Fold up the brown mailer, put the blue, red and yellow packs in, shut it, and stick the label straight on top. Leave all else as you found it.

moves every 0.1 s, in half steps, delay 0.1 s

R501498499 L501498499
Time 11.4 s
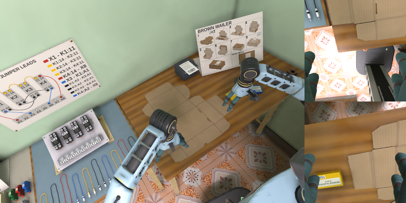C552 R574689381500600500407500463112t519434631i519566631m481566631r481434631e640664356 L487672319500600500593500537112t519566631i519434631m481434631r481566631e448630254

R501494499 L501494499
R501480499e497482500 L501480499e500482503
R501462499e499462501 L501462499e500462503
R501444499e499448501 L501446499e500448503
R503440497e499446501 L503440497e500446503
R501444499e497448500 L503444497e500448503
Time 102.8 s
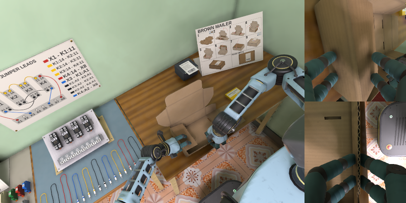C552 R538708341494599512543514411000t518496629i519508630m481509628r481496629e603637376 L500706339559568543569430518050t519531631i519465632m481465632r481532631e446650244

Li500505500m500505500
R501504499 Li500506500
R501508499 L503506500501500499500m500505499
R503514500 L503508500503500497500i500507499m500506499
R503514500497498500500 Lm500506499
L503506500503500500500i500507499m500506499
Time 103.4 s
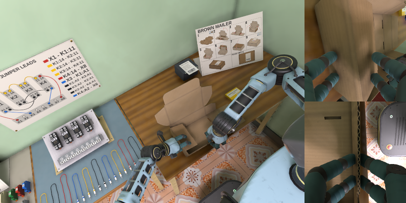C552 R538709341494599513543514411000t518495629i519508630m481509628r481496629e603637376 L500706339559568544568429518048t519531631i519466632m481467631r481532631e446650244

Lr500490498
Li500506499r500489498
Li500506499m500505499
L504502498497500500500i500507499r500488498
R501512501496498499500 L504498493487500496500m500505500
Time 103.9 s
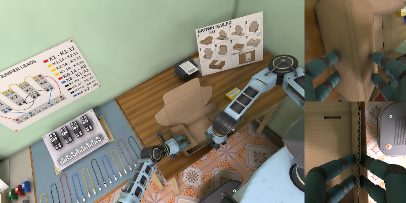C552 R538709341494599512544513411000t518496629i519508630m481509628r481496629e603637376 L500706339559567545568429517046t519531631i519468631m481469631r481533631e446651243

R499512504491498498500 L505494486479498494500m500505500
R498510509488498495500 L510494477474498493500r500488498
R496510510487500493500 L517494470476500494500r500489498
R495510512487500493500 L521496465483500498500i500503500
R495510512487500493500 L523498464489500500500m500502500r500495499
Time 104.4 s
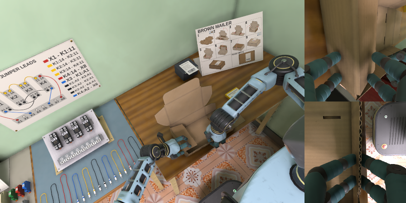C552 R538708342497600505544506411000t519496629i519509630m481509628r481496629e604637376 L501705334561571535565429528043t519531631i519472630m481471631r481525630e446650244

R496512510488498495500 L523500466496500507500i500501500r500497499
R498512509490498496500 L520502472502500513500m500501500r500499500
L515506484512500519500i500500501m500499500r500504501
L510510495519500523500i500500501m500497500r500505501
R500512503500500500500 L506510503524500524500i500499500r500507501
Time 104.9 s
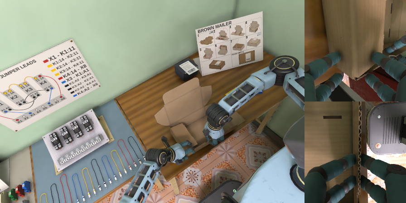C552 R537708343501600498545498411000t519496629i519509630m481509628r481496629e604638377 L505706328555575537570435528044t519531631i519471631m481472631r481524630e446648240

L503512506525500523500i500499500
L502510507522500517500
L500510508516500512500i500499500m500499500
L499506507510500507500
L497506506t500498501i500499500
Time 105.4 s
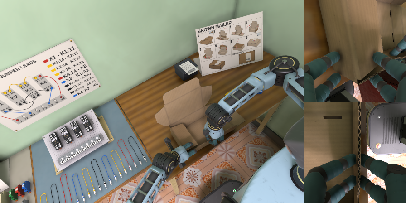C552 R537708343501600498545498410000t519496629i519509630m481509628r481496629e604638377 L505707330545575549579441518047t518533631i519470631m481470631r481530631e447648237

L499504504i500499500
Lt500497500r500501500
Lt500496500
hold
Lt500496500
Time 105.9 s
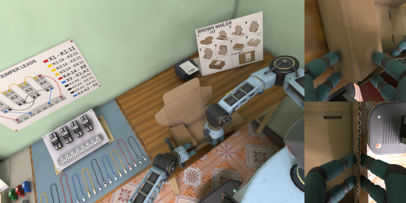C552 R537708343501600498545498410000t519496629i519509630m481509628r481496629e604638377 L505707330544574550579441517047t518532631i519469631m481469631r481531631e447648237

hold
L497502503r500501501
R500514503 L496498502t500496500
R499516504 L493496502
R497516506 L494496503t500496499
R497516506497500500500 L495496506
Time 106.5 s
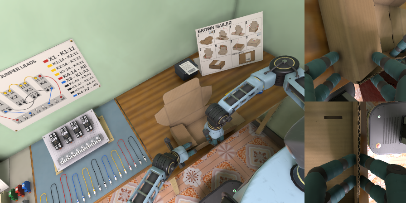C552 R537708343501600498545498410000t519496629i519509630m481509628r481496629e604638377 L504707330544575550579441517046t518531632i519469631m481469631r481532632e447647237

Lr500499500
R499516504 L497500506r500499499
R500516503499500499500
L500502503
L501504501t501499500
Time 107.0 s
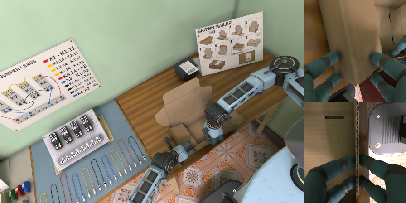C552 R536708344501600497544497410000t519496629i519508630m481509628r481496629e604639377 L504706331544575550579442518044t518529631i519469631m481469631r481531631e447647237

R500516500 L501506501t501500500
L501508501
L501508501
Lt500500501
hold
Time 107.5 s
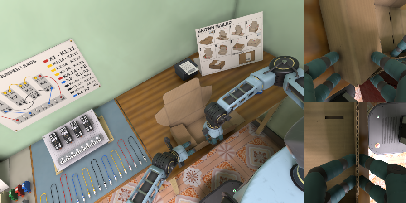C552 R536708344502600497544496410000t519496629i519508630m481509628r481496629e604639377 L504707331544575550579441517045t519530631i519469631m481469631r481531631e447648237

L501504501t499500500
Lt499499500
hold
R500514500t500511494i500480490m500485492r500517490
R500510500t500503499i500495498m500496499r500504498 L501504501
R500506500t500498500i500502500m500501500r500498500 Lt499498500
R500502500t500496500i500503500m500503500r500496500
R500490500t500491500i500506500m500507500r500491500
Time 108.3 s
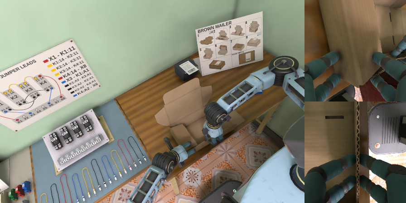C552 R536709344502600496544496410000t519494629i519511630m481511629r481494629e604639377 L504708331544574550579441518047t518532631i519469631m481469631r481531631e447648237

R501456499t500477501i500521500m500523501r500476501
R501420501t500477502i500522501m500524502r500477502
R498384511499500504500i500516501m500515502r500482502
R493362529499500507500i500507500m500505501 Lt500497500r500500501
R485352549498500511500
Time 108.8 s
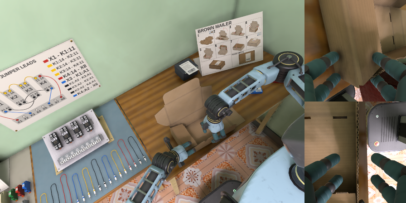C552 R536695345500600496544497410046t519470631i519531631m481533631r481471631e605634377 L504708331544574550579441518047t518532631i519469631m481469631r481531631e447648237

R479352562495500514500t500499500r500498500
R475354572494500516500e521448495
R472354575494500519500 Lt500497500
R474354576494500519500 Lt501497500
R468366582495500517500
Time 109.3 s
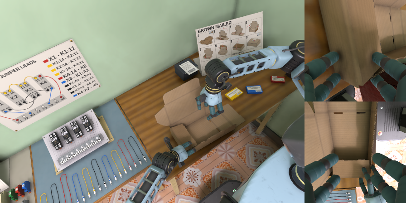C552 R530663359489599493544498410048t519468631i519532631m481532631r481468631e610622376 L504707331544574550579441517046t518531631i519469631m481469631r481531632e447648237

R459398601496500513500 Lr500499499
R446438618499500510500
R436480632
R442516623
R461552584 L500504500t499498499
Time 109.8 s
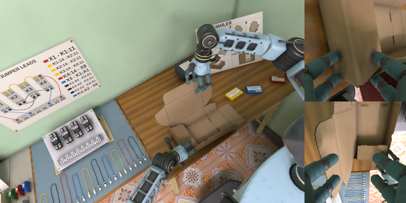C552 R519647382482598490545499411048t519468631i519532631m481532631r481468631e603617374 L504708331544574550579441517046t519531631i519469631m481469631r481531631e447648237

R485570537
R507554495
R521526465
R531500442 Lt500497500
R537490430
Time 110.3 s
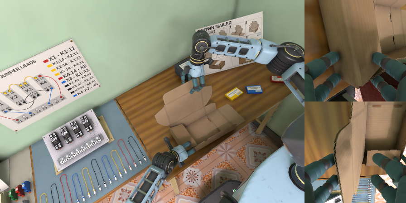C552 R518656386481598491544500410048t519468631i519532631m481532631r481468631e600621374 L504708331544574550579441517046t518531630i519469631m481469631r481531631e447648237

R535490432 Lt500497501
R531492442 L503506500
R524496457
R517498470 L500508500
R511500483 Lr500499501
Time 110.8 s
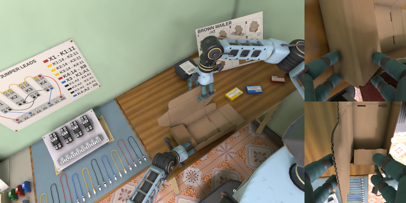C552 R524655374481598491544501410049t519467631i519532631m481532631r481467631e608621376 L504708331544574550579441517047t519532631i519469631m481469631r481531631e447648237

hold
hold
hold
L500502500500500503500
L500498500
R504498496r500501500 L500494500504500504500t500495499
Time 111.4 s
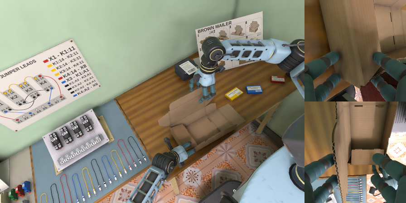C552 R525655372481598491544500410049t519467631i519532631m481532631r481467631e609621376 L504708331544574550579441517047t519532631i519469631m481469631r481531632e447648237

R505498491t500502500 L500492500506500505500r500499499
R507498487 L500492500510500507500
R507500487 L501494499510500507500
R508500488t500499500 Lt499500500i500501500
R507500490t500499500
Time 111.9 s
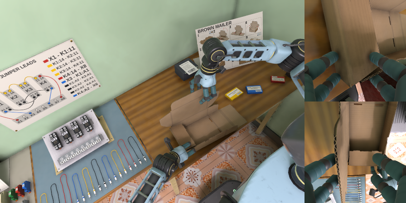C552 R525655371481598491545500410048t519469631i519532631m481532631r481468631e610621376 L503707331542573554581443514044t519528631i519468631m481469631r481531631e447647235

Lt500502501
R504498496
L501498499t500502500
Lt500502500i500502500
hold
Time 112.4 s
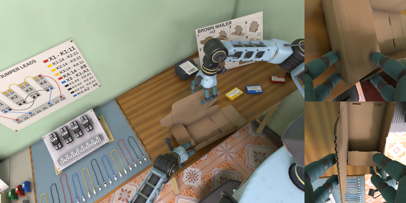C552 R526655370481598491544500410049t519468631i519532631m481532631r481468631e610621376 L503707331541573555582444513046t518530631i519468631m481469631r481531631e447647235

Li500503499
Lr500501500
L503500500
R504500498 L504500501
hold
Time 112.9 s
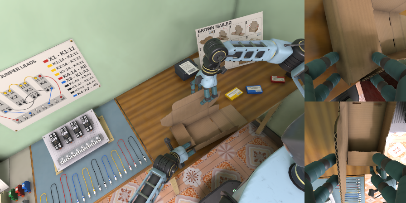C552 R526655370481598491544500410049t519468631i519532631m481532631r481468631e610621376 L503707331541573555582444513046t518531631i519469631m481469631r481531631e447647235

hold
Li500501500
Lt501500500r500499501
hold
R503500497 L504500501496502502500i500501501
R504500496 L506500505487504505500
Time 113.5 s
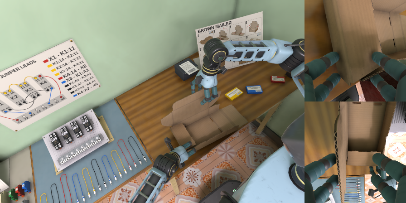C552 R526655370481598491544500410049t519468631i519532631m481532631r481468631e610621376 L504707331541573555582444513046t519531631i519469631m481469631r481531632e447647235

R504500493 L510502509478504507500
R505500491 L513504509471500511500
R505498491 L514506508467496513500t499500500e495506571
R507498493 L513508504468494514500r500500499e499504572
L510510504468494514500e500506568
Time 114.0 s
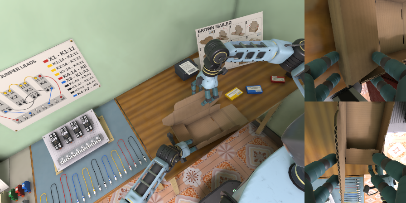C552 R527655368481598491544500410049t519468631i519532631m481532631r481468631e611621376 L505708333537584540585452522046t519531631i519470632m481469631r481531632e446649244

L510512501470494515500i500500499e503508565
L507514501472494515500
L506516500472496515500t500498500
L504520501472498515500t500496500i500499500
R500500500 L506518500472498515500
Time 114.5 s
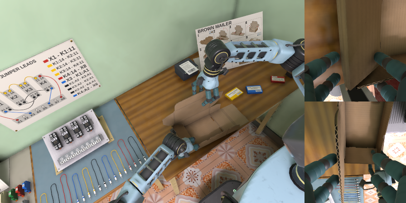C552 R527655368481598491544500410049t519468631i519532631m481532631r481468631e611621376 L507710333526594523588467534048t518534631i519470631m481469631r481531631e447650258

L506514500475498515500
L507512498478498515500t500497499
L506512497481500512500
L506508497485500511500t500498500
hold
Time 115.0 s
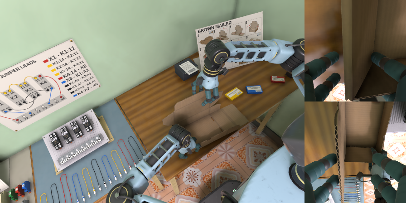C552 R527655368481598491544500410049t519468631i519532631m481532631r481468631e611621376 L507713332517598507590482539044t518529630i519469631m481469631r481531631e449651269

Lt500500501
hold
Lt500501500r500500501
Lt500499500i500501500m500501500
L500502500499500501500t500499500i500505500m500505500r500495500
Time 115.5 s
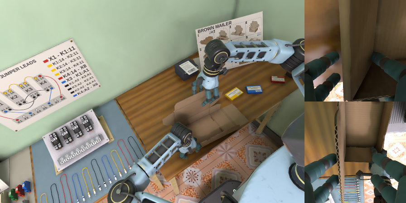C552 R527655368481598491544500410049t519468631i519532631m481532631r481468631e611621376 L508714332515599504590485540045t518530631i519469631m481469631r481531631e450651272

L501504501497502506500
L501504501496502507500i500505500m500505500r500494500
L501506499496502507500i500505500m500505500r500495500
L500506497497500506500i500505500m500505500r500495500
L499506499497500506500i500505500m500505500r500495500
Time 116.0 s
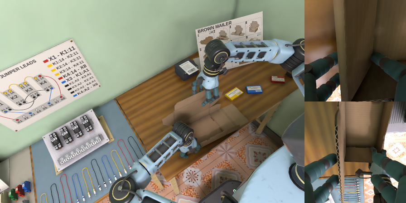C552 R527655368481598491544500410049t519468631i519532631m481532631r481468631e611621376 L508714332511599502591489539038t518530631i519475631m481475631r481525631e451651274

L497504497i500502500m500505500r500495500
L497502497i500499500m500505500r500495500
L496502496m500505500r500495500
L494500495m500505500r500495500
L494500495m500505500r500495500
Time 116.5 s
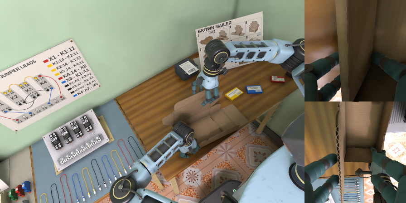C552 R527655368481598491544500410049t519468631i519532631m481532631r481468631e611621376 L507715332509600501592491539037t518530631i519476631m481482631r481518631e451651275

L493500496m500505500r500495500
L493500496m500505500r500495500
Lm500505500r500495500
L496500496m500505500r500495500
Lm500505500r500495500
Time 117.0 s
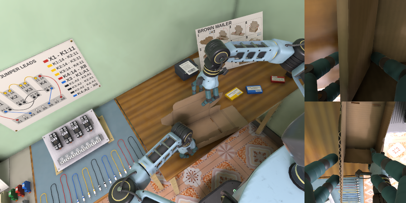C552 R527655368481598491544500410049t519468631i519532631m481532631r481468631e611621376 L505715332509600501592491539038t518530631i519476631m481489631r481512631e451651273

Lm500505500r500495500
L500500497m500505500r500495500
Lt500494499i500508498m500506497r500493497
Lt500489497i500516495m500512493r500487492
L501502499497500506500r500487492
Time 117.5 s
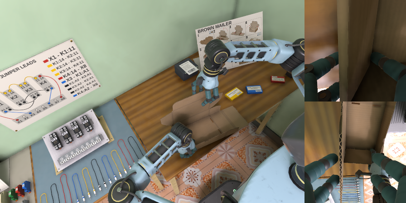C552 R527655368481598491544500410049t519468631i519532631m481532631r481468631e611621376 L505715331509600501592491539034t518528631i519477631m481494631r481506631e451651273

L503504500495500512500t500491498i500515495m500514493r500486493
L504506501494500519500t500494499i500510497r500485493
L504506501494500519500t500494499m500516492r500483492
L503506500495500517500t500493498i500508497m500519490r500479488
L503506500495500514500t500493498i500509497m500521488r500477486
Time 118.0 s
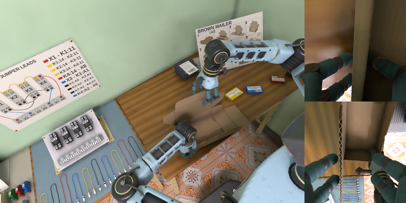C552 R527655368481598491544500410049t519468631i519532631m481532631r481468631e611621376 L505717331499600497592502539011t518518629i519490627m481494630r481505630e453651277

L501504499496500510500m500522488r500476485
L503504497496500507500t500493498i500510497m500525487r500472484
Lt500493498i500511496m500526486r500471482
Lt500490497i500514494m500529483r500472483
Lt500489496i500517491m500532479r500469479
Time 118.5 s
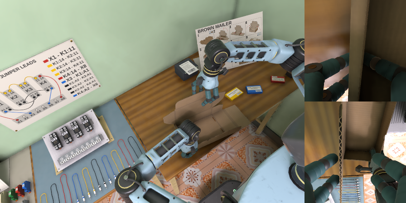C552 R527655368481598491544500410049t519468631i519532631m481532631r481468631e611621376 L505717331493600495592508539005t518514628i519493627m481494631r481504631e455651281

Lm500532478
Lt500488495i500519490m500534478r500467478
hold
R500496503
R498490509 Lt500487495m500534477r500466477
R496476513
R495462514 L501502499
R496452510
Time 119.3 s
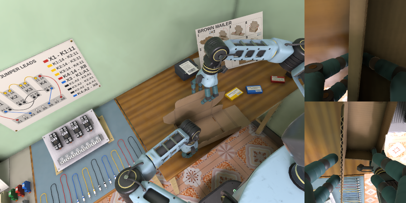C552 R526652370481598491545500410049t519468631i519532631m481532631r481468631e610620376 L505717331493600495592508539004t519513628i519493628m481496632r481505632e455651281

R499446504
R509452484e498474493
R519468458e513478495
R532496432503496503500
R540528415505490507500 Li500520489r500465475
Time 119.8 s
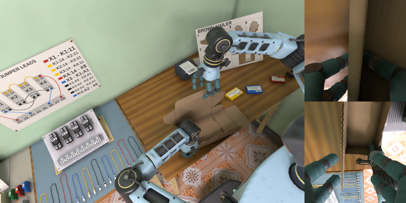C552 R528643367481598491544500410049t519468631i519532631m481532631r481468631e610615375 L505717331493600495592508539004t519513628i519493628m481496632r481505632e455651281

R540564418509480514500
R535598432515472519500
R522620452518468522500
R507630469519466523500
R488630486517466523500
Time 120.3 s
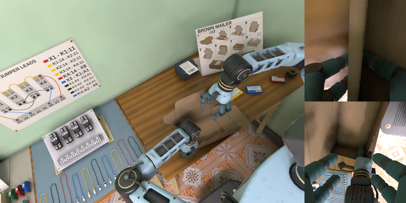C552 R534660353470595497558515420049t519468631i519532631m481532631r481468631e621622376 L505717331493600495592508539003t519513628i519493628m481496632r481505632e455651281

R472628501515468522500
R461620513516472521500
R460612517515474519500e494552500
R464594516515478516500
R471576514512482514500
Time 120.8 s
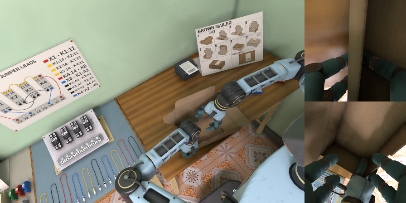C552 R527687354457590499570533437049t519468631i519532631m481532631r481468631e624636377 L505717331493600495592508539003t518513628i519493628m481495632r481505632e455651281

R481552509507490510500
hold
hold
hold
R500500500
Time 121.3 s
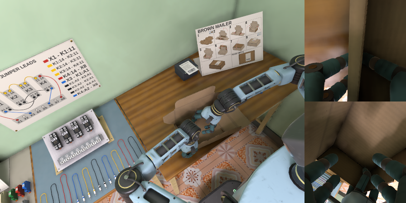C552 R524695356452588500572540443049t519468631i519533631m481532631r481468631e623641377 L505717331493600495592508539003t519513628i519493628m481496632r481505632e455652281

hold
Rt500510500i500492500m500492500r500489500
Rt500511502i500495502m500495502r500487500
Rt500511501i500495501m500495501r500490500
Rt500512500i500494501m500494501r500494500
Rt500511499i500493501m500493501r500496501
Ri500493500m500492500r500496501
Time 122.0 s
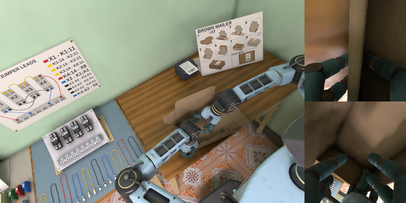C552 R524695356452588500572540443026t519483632i519525632m481525632r481457631e623641377 L505717331493600495592508539003t519513628i519493628m481495632r481505632e455652281

Ri500492500m500492500r500496501
Ri500491499m500491499r500496501
Ri500491499m500492499r500496501 Lt500487494i500519490r500465476
Rm500494499r500495500
Rr500495500
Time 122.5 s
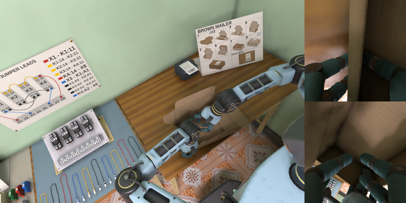C552 R524695356452588500572540443009t519489631i519514632m481513632r481450633e623641377 L505717331493600495592508539004t518513628i519493628m481495632r481505632e455652281

Rr500495500
Rr500495500
Rr500495500
Rr500495500
Rr500495500
R499498499r500495499
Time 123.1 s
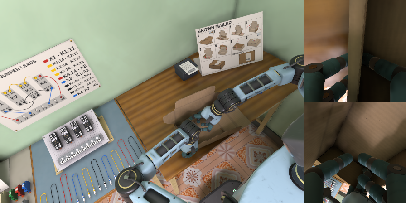C552 R524695356452588500572540443007t519489631i519511631m481511631r481441633e623641377 L505717331493600495592508539004t519513628i519493628m481495632r481505632e455652281

Rr500494499
hold
Rr500496499
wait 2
R487508499
R472518498500498500500
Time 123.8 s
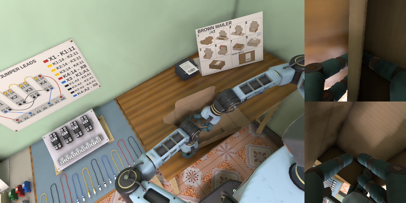C552 R523695356452588500572540443007t519489631i519511631m481511631r481434631e623641377 L505717331493600495592508539004t519513628i519493628m481495632r481505632e455652281

R455530499
R445536498
R446538497
R455534496
R469530496
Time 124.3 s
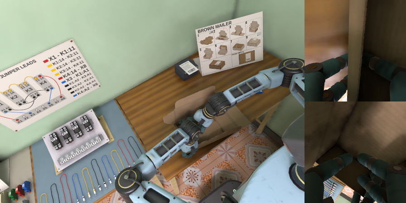C552 R514701356452588500573539443007t519489631i519511631m481511631r481434631e614644377 L505717331493600495592509539003t518513628i519493628m481495632r481505632e455652281

R483524498
R493518499
R499514499
R501510499
R501508499
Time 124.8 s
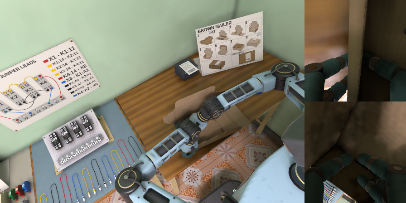C552 R510706356452588500572539443007t519489631i519511631m481511631r481434631e609647376 L505717331493600495592508539003t518513628i519493628m481495632r481505632e455652281

hold
hold
Rr500501500
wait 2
R501502499r500501500
R501504499r500502500
R503508497
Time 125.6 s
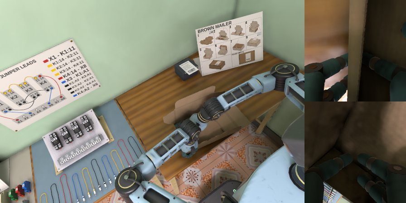C552 R510707356452588500572540443007t519489631i519511631m481511631r481433631e609648376 L505717331493600495592508539003t518513628i519493628m481495632r481505632e455652281

R504508498r500503501 L501504499
R504510498r500504503
R504510498 L501506499
R503510500r500505503
R503510500r500510504
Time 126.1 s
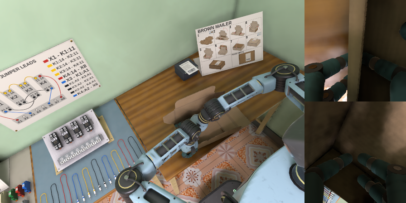C552 R510709355451587500572540444007t519489631i519511631m481511631r481430630e610648376 L505717331493600495592508539003t519513628i519493628m481495632r481505632e455652281

Rr500512505
hold
hold
R501510499
R503514497
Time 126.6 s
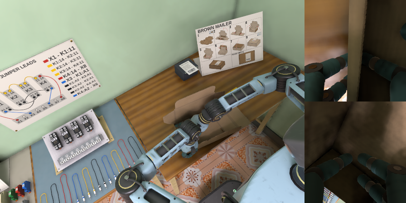C552 R511709355450587501572541444007t519489631i519511631m481511631r481429629e610649376 L505717331493600495592508539003t519513628i519493628m481495632r481505632e455652281

R506518497
R506518497r500510504
R504520496 L501506499
R501516496
R504516496 L501508499
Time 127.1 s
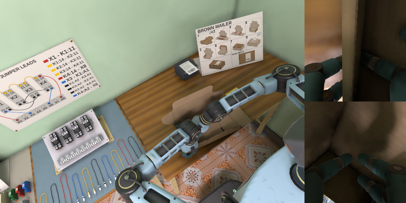C552 R511711355450587501571542444007t519489631i519511631m481511631r481426628e611650376 L505717331493600495592509539003t518512628i519493628m481495632r481505632e455652281

R503516497
R503514497r500510505
hold
hold
hold
